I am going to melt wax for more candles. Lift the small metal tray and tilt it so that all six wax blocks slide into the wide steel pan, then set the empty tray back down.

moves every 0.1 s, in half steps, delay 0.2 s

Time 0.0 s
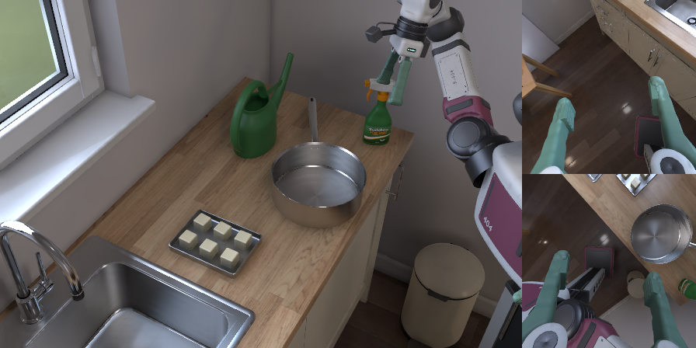C543 R569702529478595478496522598100e607689578 L610710387445573460444504583100e685682373

hold
R500496500 L500496500
R500484500e500484500 L500484500e500484500
R500468500e498468500 L500468500e500466498
R500454500e506452498 L500456500e500458502
R500450500e514446494 L500450500e504456506
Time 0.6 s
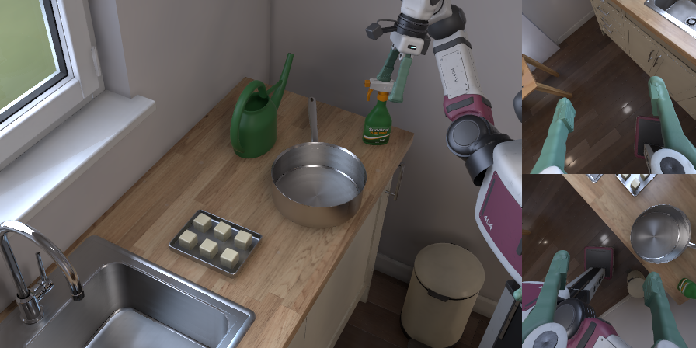C543 R569699529478595478496522598100e608687578 L610707387445573460444504583100e685680373

R502452498e510450496 L502452500e502458506
R502456500e502456498 L502458500e500458502
R500460500e498460500 L500460500e500460500
R498464500e496464502 L498462500e500460498
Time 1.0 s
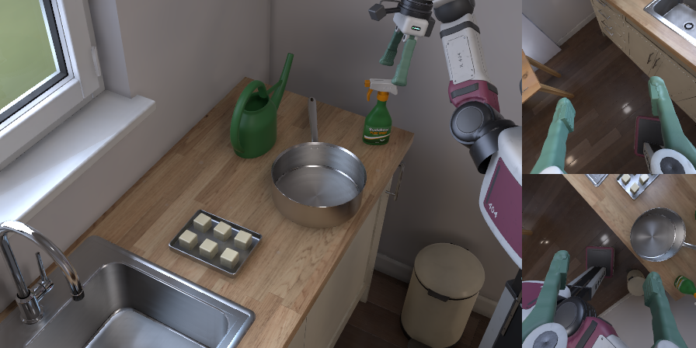C543 R569687529478595478496522598100e610673577 L610695387445573460444504583100e686668374

R498464500e496464502 L498462500e498460498
R498466500e492466504 L498466500e498462496
R500476500e482480508 L500476500e496468490
Re486494506
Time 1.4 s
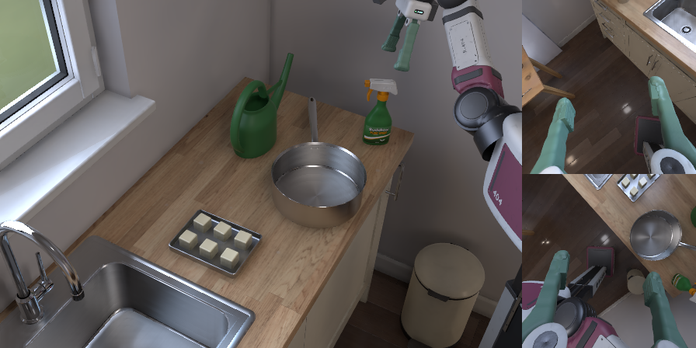C543 R569680529478595478496522598100e610667577 L610687387445573460444504583100e685662374

R500498500
hold
hold
R498502498500500500492
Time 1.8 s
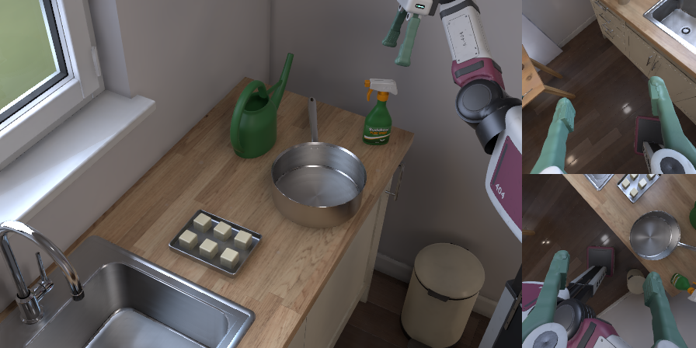C543 R569678529478595478496522598100e607665578 L609686387445573460444504583100e685657373

R482514494502494504500
R464530491504488508484
R448546487504484512500
R436556485504482516477
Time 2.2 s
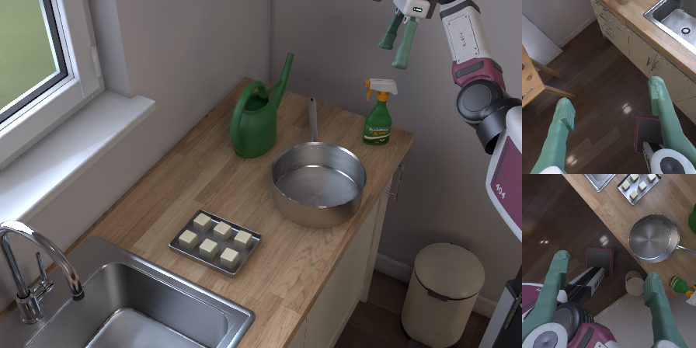C543 R565682528476595478491520598100e606666578 L610685387445573460444504583100e685657373

R432564485504480516500e436558509
R432568483504478516482e444556507
R436570483504480516500e464544503
R444570487504482514492e480536504
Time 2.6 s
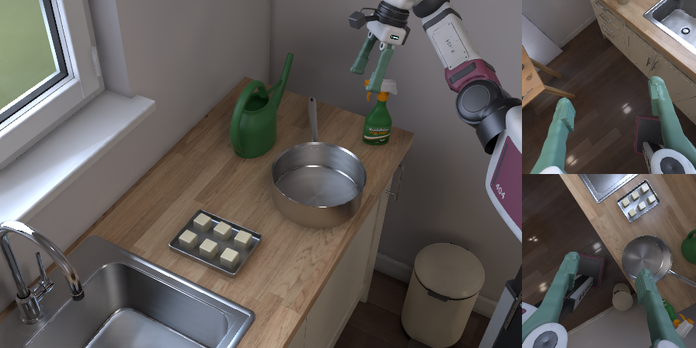C543 R551696525469592477473515595069e594676580 L609685387445573460444504583100e685657372

R446570487504482514500e474552502
R446574485504482514489
R444580485504482514500
R442582487504484514489
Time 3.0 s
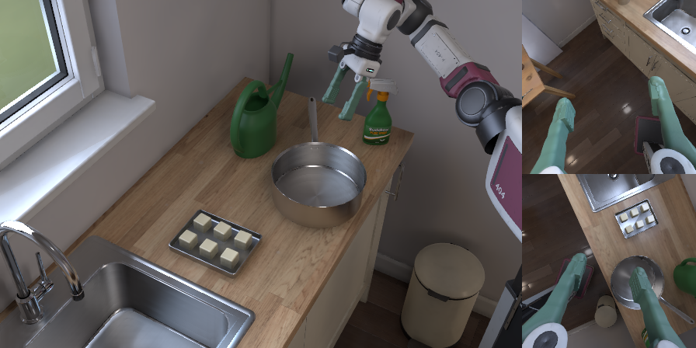C543 R538712522463590476459508591057e586689580 L610685387445573460444504583100e685657373

R444582487504484514500
R448584487504484514488
R450584487504484514500
R454584489504484512488
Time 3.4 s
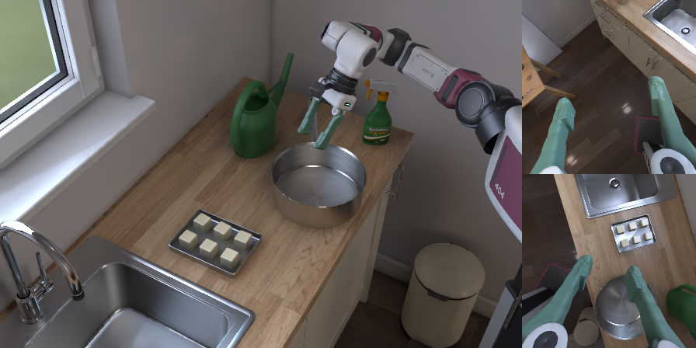C543 R527729519458587473448501586045e581704578 L609685387445573460445504583100e685657373

R454586489504486512500
R452586489504486512489
R452588491504486510500
R454588491502486510489
